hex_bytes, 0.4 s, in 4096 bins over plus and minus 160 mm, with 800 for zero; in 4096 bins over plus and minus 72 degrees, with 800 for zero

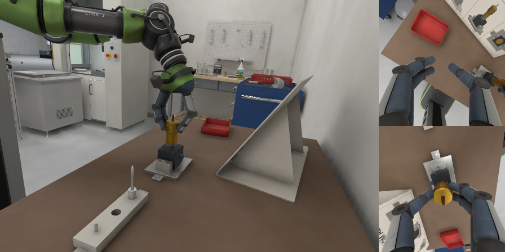R -27 176 554, -2 100 0, -87 -2 49, 27, tips 0 -22 144, 12 22 146, -12 22 146. L -13 78 837, 42 91 0, 17 -7 -98, 25, tips 0 22 145, 12 -21 146, -12 -21 146. Base. Camera 296, 3 30 95, 100 -8 0

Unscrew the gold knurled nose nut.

8007FB7FC809808629E4A8007108678008CF84D8008C98487FC8027FB800800800CB1800800800800800800800800800800800800
